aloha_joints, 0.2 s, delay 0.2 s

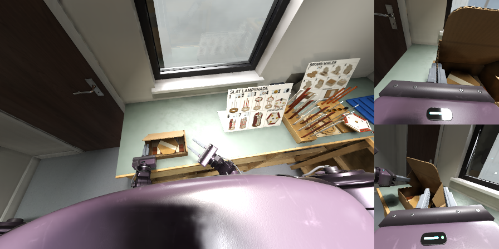R joints 5 51 -81 100 45 25 20, 372 -72 180, 72 69 4, 65 -70 29, 35. L joints -16 35 -56 99 57 -2 28, 413 178 127, 98 -1 -22, -1 -100 1, 2. Torso joints 911. Base. Head -8 58. Camera 120 -10 788, 52 -7 -85, -14 -99 0
[-0.276, 0.619, -0.969, 1.722, 0.995, -0.029, 0.497, 0.02, 0.093, 0.896, -1.406, 1.745, 0.782, 0.428, 0.354, 0.32, 0.911, 0.000, 0.000, 0.000, -0.140, 1.013]

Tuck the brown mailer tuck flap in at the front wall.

[-0.277, 0.619, -0.970, 1.718, 0.996, -0.020, 0.502, 0.00, 0.460, 0.992, -1.508, 1.649, 0.378, 0.764, 0.261, 0.32, 0.911, 0.000, 0.000, 0.000, -0.141, 1.013]
